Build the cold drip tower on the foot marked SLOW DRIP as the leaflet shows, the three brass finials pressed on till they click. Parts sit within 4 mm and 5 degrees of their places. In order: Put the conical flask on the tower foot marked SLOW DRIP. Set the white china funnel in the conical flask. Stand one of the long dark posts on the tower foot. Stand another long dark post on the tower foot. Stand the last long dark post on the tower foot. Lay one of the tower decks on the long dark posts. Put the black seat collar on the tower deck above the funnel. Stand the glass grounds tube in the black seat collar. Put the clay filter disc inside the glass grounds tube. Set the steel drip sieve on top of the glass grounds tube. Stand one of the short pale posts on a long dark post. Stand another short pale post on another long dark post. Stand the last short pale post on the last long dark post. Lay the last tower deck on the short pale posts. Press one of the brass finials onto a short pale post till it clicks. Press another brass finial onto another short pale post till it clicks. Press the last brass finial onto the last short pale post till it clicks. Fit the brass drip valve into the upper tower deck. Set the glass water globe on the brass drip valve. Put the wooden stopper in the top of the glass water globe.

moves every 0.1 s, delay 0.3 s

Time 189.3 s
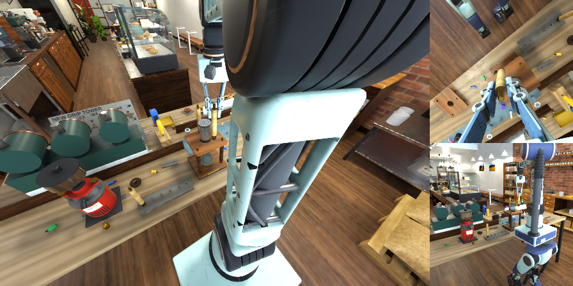C544 R505572367499600500401499487021e517499280 E468545

R503518515
R501509506
hold
hold
hold
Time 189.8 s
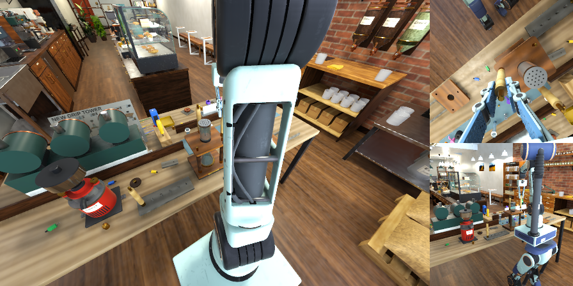C544 R514583383500600500401500487021e515502295 E468545

R499500500
R499502500
R499504500
R500504500
R500504500
